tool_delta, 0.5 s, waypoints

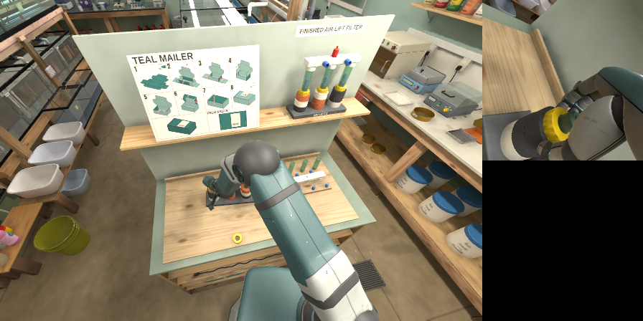R -139 810 503, 5 97 22, -71 -13 70, 42, tips 17 21 124, 21 78 125, 4 78 124. Base. Head 14 49. Camera 1808, 0 76 65, 100 0 0

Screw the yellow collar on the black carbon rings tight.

R500507496505482470496t499497500i500497500m501498501 B500500500
